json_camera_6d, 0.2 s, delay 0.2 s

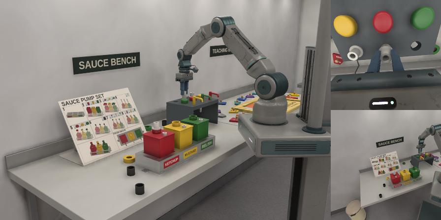R 113 -104 1885, 1 97 25, -66 19 -73, 23. Base. Camera 564, -1 -97 -25
{"arm": {"position": [0.113, -0.104, 1.885], "rotation": [0.751, 0.159, -0.641, -0.660, 0.190, -0.727], "gripper": 0.023}, "base": [0.000, 0.000, 0.000]}

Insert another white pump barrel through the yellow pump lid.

{"arm": {"position": [0.112, -0.192, 1.862], "rotation": [0.751, 0.157, -0.641, -0.660, 0.193, -0.726], "gripper": 0.017}, "base": [0.000, 0.000, 0.000]}
